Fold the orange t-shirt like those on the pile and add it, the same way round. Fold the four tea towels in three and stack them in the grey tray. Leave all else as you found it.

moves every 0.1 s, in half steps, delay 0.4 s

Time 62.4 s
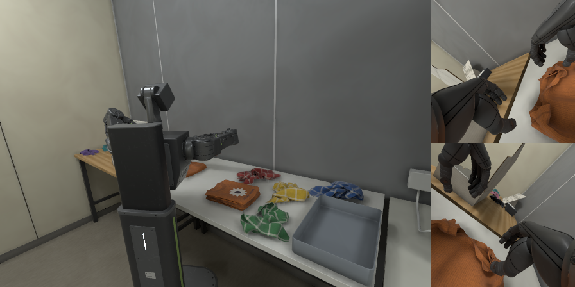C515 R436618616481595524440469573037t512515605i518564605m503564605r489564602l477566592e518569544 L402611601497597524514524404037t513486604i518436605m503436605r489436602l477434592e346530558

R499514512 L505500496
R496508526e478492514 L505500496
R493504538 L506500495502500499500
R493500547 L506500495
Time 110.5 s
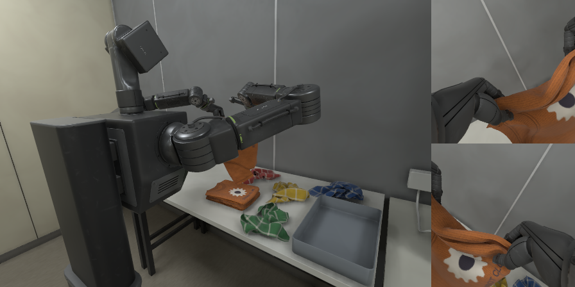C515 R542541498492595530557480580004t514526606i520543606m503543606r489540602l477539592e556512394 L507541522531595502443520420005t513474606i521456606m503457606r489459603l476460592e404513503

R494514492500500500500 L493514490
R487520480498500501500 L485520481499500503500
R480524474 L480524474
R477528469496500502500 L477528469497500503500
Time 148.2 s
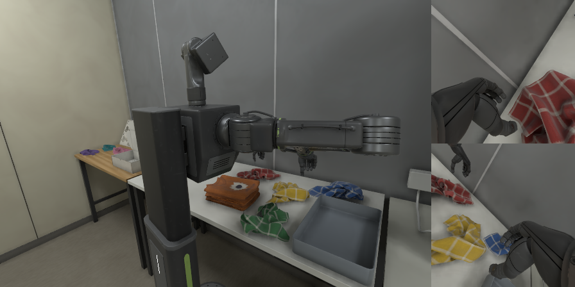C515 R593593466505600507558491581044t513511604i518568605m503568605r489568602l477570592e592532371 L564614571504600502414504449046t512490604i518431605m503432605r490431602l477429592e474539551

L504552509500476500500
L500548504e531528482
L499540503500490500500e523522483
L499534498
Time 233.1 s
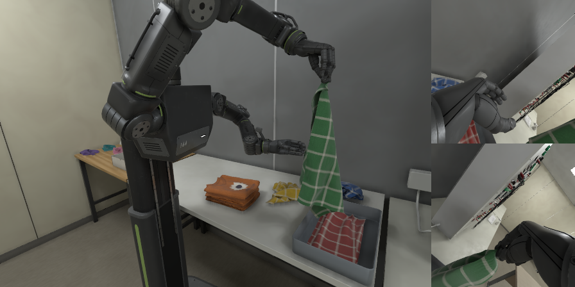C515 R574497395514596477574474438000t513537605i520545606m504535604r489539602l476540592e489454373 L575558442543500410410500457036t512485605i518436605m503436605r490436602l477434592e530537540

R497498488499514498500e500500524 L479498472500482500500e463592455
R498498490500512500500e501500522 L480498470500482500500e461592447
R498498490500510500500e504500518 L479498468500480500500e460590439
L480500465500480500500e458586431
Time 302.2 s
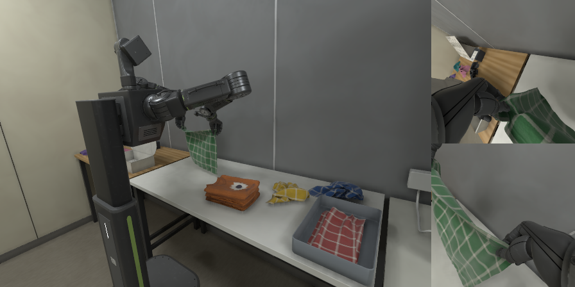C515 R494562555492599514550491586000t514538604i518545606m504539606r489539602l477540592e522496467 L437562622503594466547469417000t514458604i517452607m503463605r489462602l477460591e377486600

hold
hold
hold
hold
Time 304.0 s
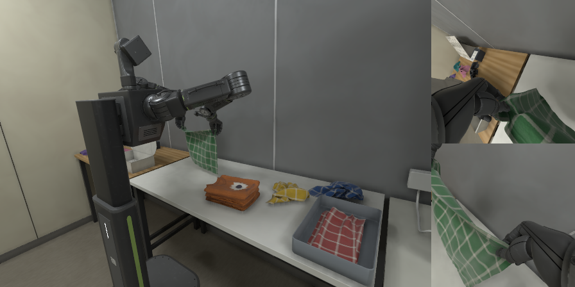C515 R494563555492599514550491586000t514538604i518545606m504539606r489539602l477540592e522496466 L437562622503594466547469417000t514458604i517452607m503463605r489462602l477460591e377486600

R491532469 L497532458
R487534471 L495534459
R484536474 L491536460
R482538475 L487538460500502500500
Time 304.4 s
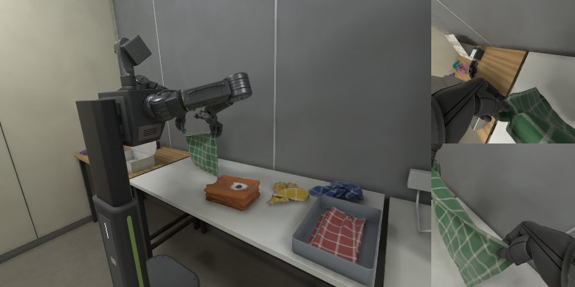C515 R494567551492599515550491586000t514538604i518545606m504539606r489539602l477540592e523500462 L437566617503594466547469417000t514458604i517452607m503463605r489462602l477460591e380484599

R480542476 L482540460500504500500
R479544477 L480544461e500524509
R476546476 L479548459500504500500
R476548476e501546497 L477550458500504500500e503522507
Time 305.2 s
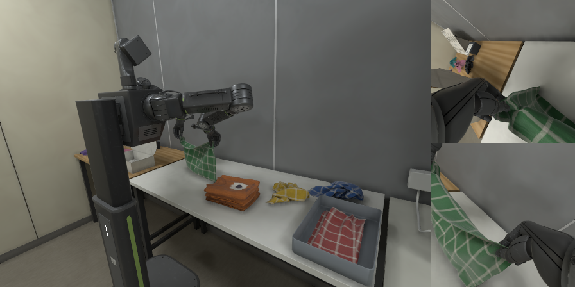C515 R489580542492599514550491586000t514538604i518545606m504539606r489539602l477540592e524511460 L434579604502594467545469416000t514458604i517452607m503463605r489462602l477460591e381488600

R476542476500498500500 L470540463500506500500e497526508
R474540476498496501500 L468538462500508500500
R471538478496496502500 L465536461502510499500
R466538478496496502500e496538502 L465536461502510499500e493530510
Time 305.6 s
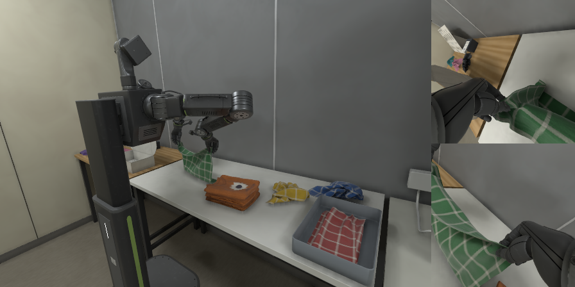C515 R486587539492599514550491586000t514538604i518545606m504539606r489539602l477540592e524516459 L431586598501594467543469415000t514458604i517452607m503463605r489462602l477460591e382491601

R465536481496496502500e494540505 L464536459503510501500e488540512
R462536480496496502500 L464534459501510502500
R461536482495496502500 L463532457501510502500
R460534485 L464532459500510500500
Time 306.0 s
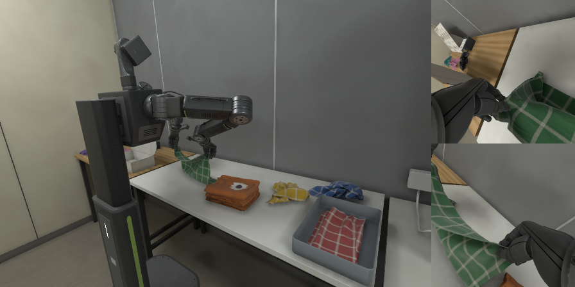C515 R482594535492599513549492587000t514539604i518545606m504539606r489539602l477540592e523523460 L425594591499594467539470413000t514458604i517452607m503463605r489462602l477460591e381495602

R460534485496496502500 L465530461502510499500
R463530486496496502500 L466528463502510499500
R466528487497496503500 L469524466503510501500
R469524490497496503500 L473522468503510501500
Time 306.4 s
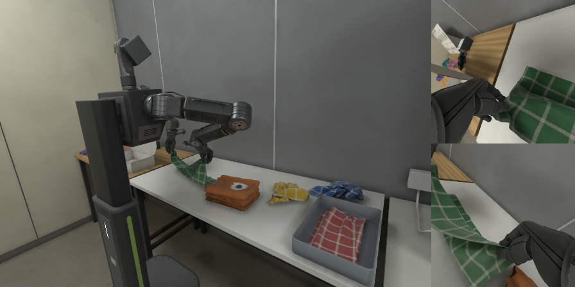C515 R477599532491599511548495588000t514539604i518545606m504539606r489539602l477540592e523527461 L420599586497595468534470411000t514458604i517452607m503463605r489462602l477460591e380500603

R474520490495496502500 L478518475503510501500
R479516492 L483514477500508500500
R486510493496498502500 L489508485500506500500
L492504492
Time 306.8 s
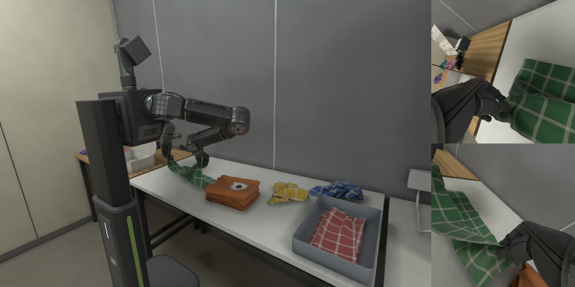C515 R471605530489599509546497589000t514539604i518545606m504539606r489539602l477540592e521533464 L415604579495595469529472409000t514458604i517452607m503463605r489462602l477460591e381505604

hold
hold
hold
hold
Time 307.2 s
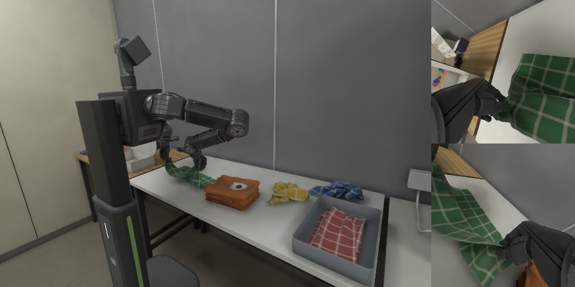C515 R468608528488599506545500589000t514539604i518545606m504539606r489539602l477540592e521535466 L412606576494595470525472407000t514458604i517452607m503463605r489462602l477460591e381506604

hold
R498498501 L497500499
hold
hold
R498500501
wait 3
Rt502523488i498483493m500494496r500502500l499502501
R497498499t500504497i499499499m499508500r499512502l497510502
Rt499482501i500515500m500523502r498523501l499522501
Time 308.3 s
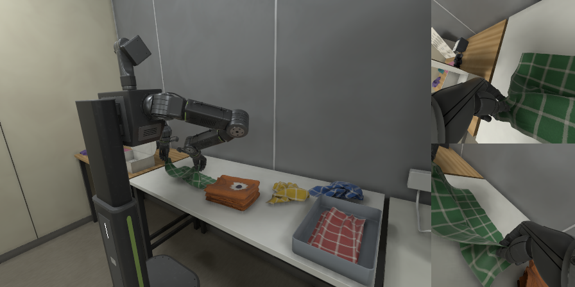C515 R467608529487599506545500590000t514539604i518545606m504539606r489539602l477540592e521535466 L412606576493595470525472407000t514458604i517452607m503463605r489462602l477460591e381507604

Rt499473501i500519499m501525500r500524500l501521500
R499498498t500472501i500519498m501519499l502515499
Rt500485500i500510499r502508499l501507499
Rt500496499m500503499l501506499
Rl501504499
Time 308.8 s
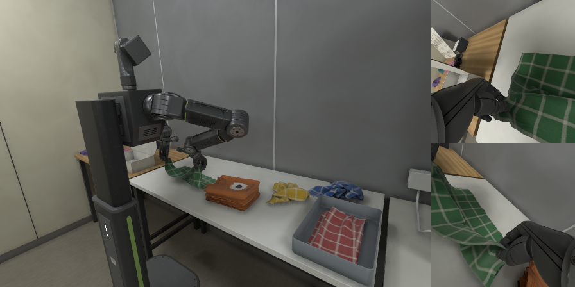C515 R467608529487599506544500590008t513532604i518552607m502553607r488554604l474555594e521535466 L412606576493595470525472407000t514458604i517452607m503463605r489462602l477460591e381507604

Rt500501500
hold
R497498499
hold
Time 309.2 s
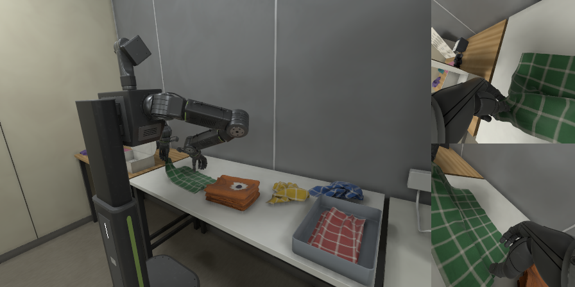C515 R467608529487599506544500590041t513513604i518567605m503566605r490566602l477568592e521535466 L412606576493595470525472407000t514458604i517452607m503463605r489462602l477460591e381507604

R497496499
R497494499
R499488503499496498500e505486506 L497500499502504499500
R499480507498490496500e505478511 L497500499507512497500e511494495
R497470517498484496500e506470519 L494500501512520497500
R496460526498480495500e507464525 L493500503514524496500
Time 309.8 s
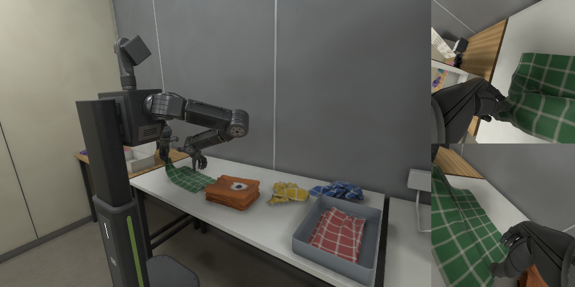C515 R467607529487599506544500590041t513513604i518566605m503566605r490566602l477568592e521535466 L412606576493595470525472407000t514458604i517452607m503463605r489462602l477460591e381507604

R496456535498480495500e505462535 L491500504514526496500
R495460542498480495500 L489502505514526496500
R491470548499478494500 L489502505513526494500e487512506
R489482553499474494500 L489502505511524495500e474520510
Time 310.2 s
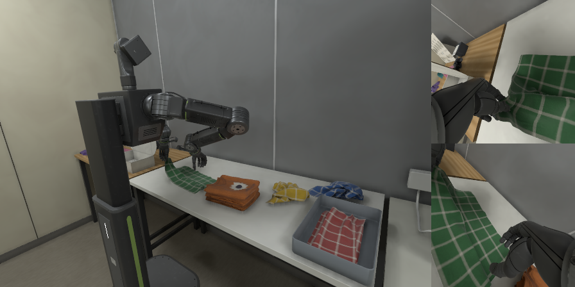C515 R467603531489599504538500593041t513513604i518566605m503566605r490566602l477568592e522531469 L411607576492597475516476404000t514458604i517452607m503463605r489462602l477460591e383506603

R482494558500470496500 L490502507508524494500e465524509
R476500565500466496500 L489502505508524494500e460528509
R470504570500466496500 L487504506508524492500e458526508
R466508576500466496500 L488504508508522492500e451528509
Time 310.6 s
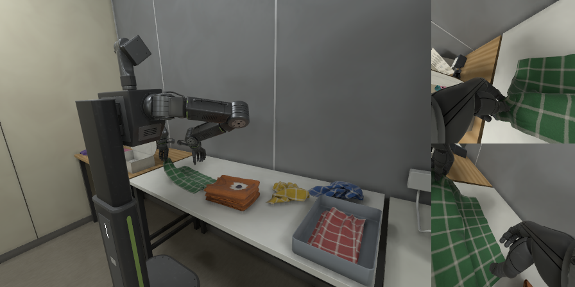C515 R466598538492600502526500596041t513513604i518566605m503566605r490566602l477568592e522526475 L410607577492598483502483401000t514458604i517452607m503463605r489462602l477460591e382507604

R462510582502466495500 L488504508508522492500e451526509
R459512586502466495500 L490504507508524494500e450526505
R458512587502466495500 L489504505508524494500e448524506
R456512588500466496500 L491502504508524494500e451524502
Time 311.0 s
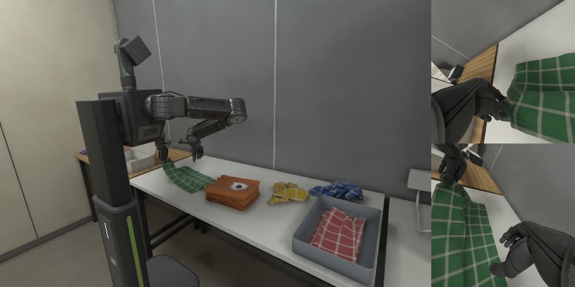C515 R462599549494600500508500600041t513513604i518566605m503566605r490566602l477568592e520523487 L408608579493599488488487401000t514458604i517452607m503463605r489462602l477460591e375512605

R456514588500466496500 L491504504508524494500e446524502
R458516587501466497500 L493502503509524491500e449524499
R460516583503466497500 L493502503508524492500e453518497
R462516578503468497500e445496568 L494500501508524492500e455516496
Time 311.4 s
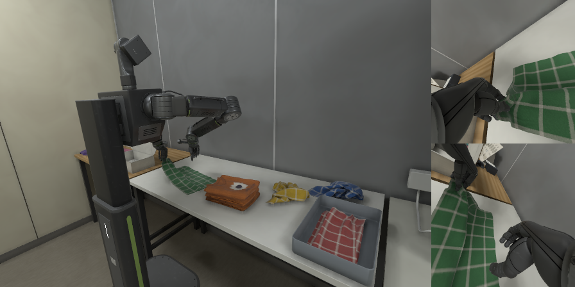C515 R457601562497600500491500600041t513513604i518566605m503566605r490566602l477568592e516522498 L407608580495600492477491403000t514458604i517452607m503463605r489462602l477460591e369515606

R465518573503470497500e447510559 L496500500506520495500
R467522569501474497500e451526548 Le477508497
R471528568502478499500e453536541
R471536568502480499500e447546539
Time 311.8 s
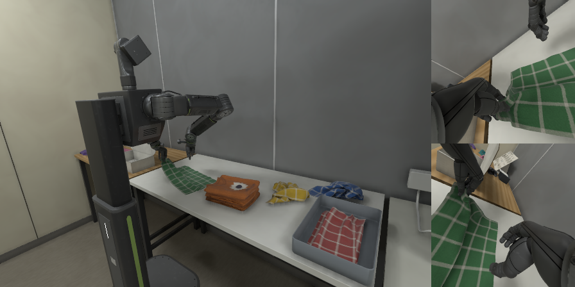C515 R449604577499600499470500595041t513513604i518566605m503566605r490566602l477568592e505519515 L406609581498600498462497407000t514458604i517452607m503463605r489462602l477460591e360519606

R470540566503482501500e443550539
R470544566503482501500e438556534
R471546563502482499500e436568528
R473548562502482499500e432582519
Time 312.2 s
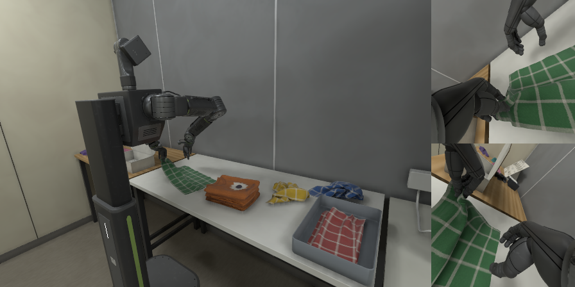C515 R445608587500600499458501591041t513513604i518566605m503566605r490566602l477568592e499521521 L406609581499600500457500410000t514458604i517452607m503463605r489462602l477460591e357520605

R475546557502482499500e430592509
R479546551503482501500e425592505
R484540542502482499500e421582505
R486536533500482500500e418566504
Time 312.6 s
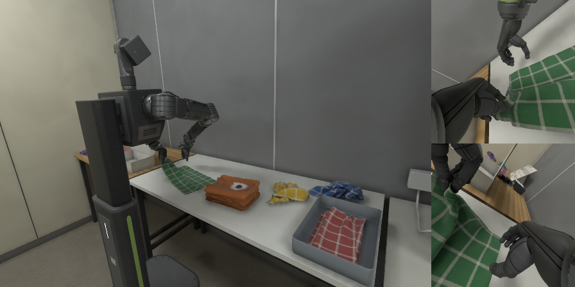C515 R439616600501600499448501585041t513513604i518566605m503566605r490566602l477568592e486533527 L406609581499600500457500410000t514458604i517452607m503463605r489462602l477460591e357520605

R488526518500484500500
hold
R497506499
hold
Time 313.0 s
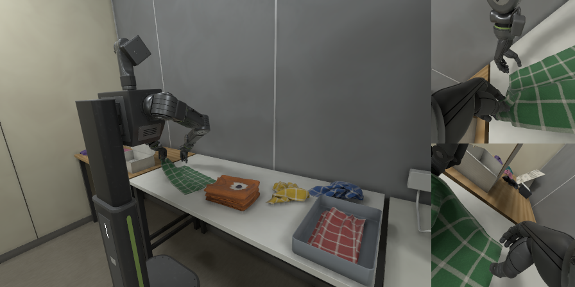C515 R436623608501600500440500580041t513513604i518566605m503566605r490566602l477568592e474546528 L406609581499600500457500410000t514458604i517452607m503463605r489462602l477460591e357520605

hold
hold
hold
hold
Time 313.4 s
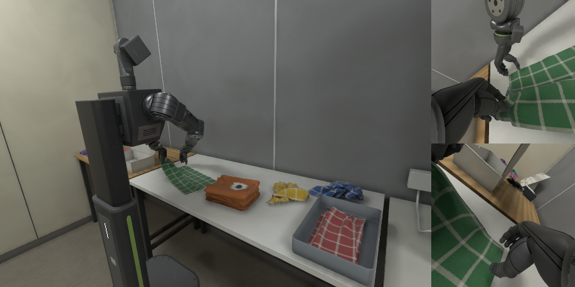C515 R435625609500600500436500577041t513513604i518566605m503566605r490566602l477568592e470549528 L406609581499600500457500410000t514458604i517452607m503463605r489462602l477460591e357520605

L503498497
R501498493 L502498495
L502498495
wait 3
R499502498
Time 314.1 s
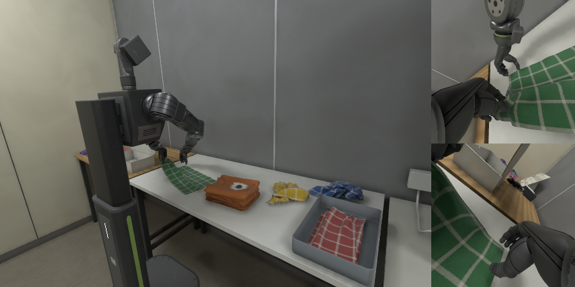C515 R435625609500600500436500577041t513513604i518566605m503566605r490566602l477568592e470549528 L406609581499600500457500410000t514458604i517452607m503463605r489462602l477460591e357520605

R499506498
R497512499
R497518499e471522498
R497522499e464522498
R497524499e459520501
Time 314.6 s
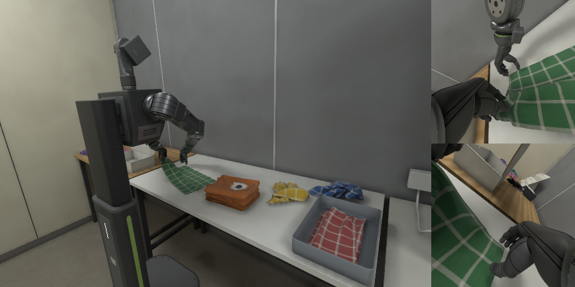C515 R435625609500600500436500577041t513513604i518566605m503566605r490566602l477568592e470549528 L406609581499600500457500410000t514458604i517452607m503463605r489462602l477460591e357520605

R497522499e455512502
R499522498
R498516496
R498512496
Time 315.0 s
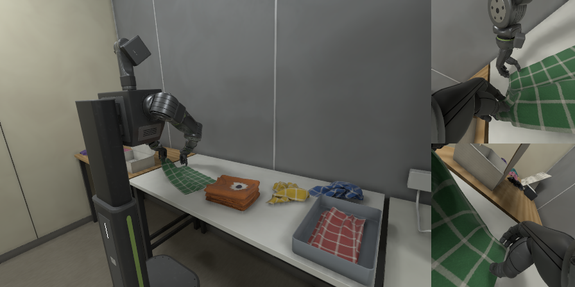C515 R435629610500600500436500577041t513513604i518566605m503566605r490566602l477568592e466552528 L406609581499600500457500410000t514458604i517452607m503463605r489462602l477460591e357520605

hold
hold
hold
hold
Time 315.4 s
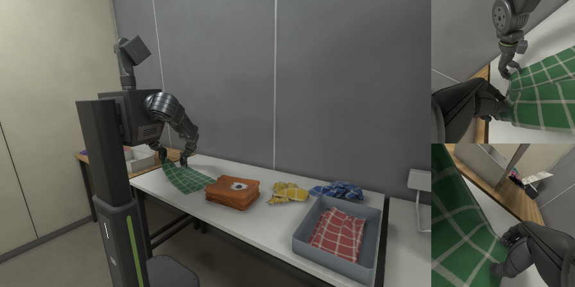C515 R434632610500600500436500577041t513513604i518566605m503566605r490566602l477568592e459554528 L406609581499600500457500410000t514458604i517452607m503463605r489462602l477460591e357520605

Rt500503500i500497500m500498500r500497500l500497500
Rt500505500i500495500m500495500r500495500l500495500
Rr500495500l500495500
Rt500504500i500495500m500495500r500494500l500495500
Rt500504500i500494500m500495500r500494500l500495500
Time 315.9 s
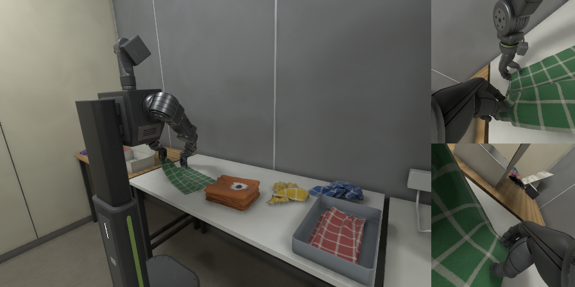C515 R434633610500600500436500577040t513513604i518566605m503566605r490566602l477568592e457554529 L406609581499600500457500410000t514458604i517452607m503463605r489462602l477460591e357520605

Rt500504500m500495500r500494500l500495500
Rt500504500i500494500m500495500r500494500l500495500
Rt500504500i500494500m500495500r500494500l500495500
Rt499504500i500494500m500495500r500494500l500495500
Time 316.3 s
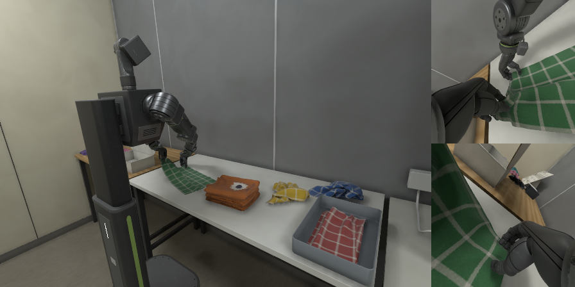C515 R434633610500600500436500577029t513518604i518560606m503559605r490559603l477561592e457554529 L406609581499600500457500410000t514458604i517452607m503463605r489462602l477460591e357520605

Rt499504500i500494500m500495500r500494500l500495500
Rt500505500i500494500m500495500r500494500l500495500
Rt500505500i500494500m500495500r500494499l500495500
Rt500505500i500494500m500495500r500494499l500495500
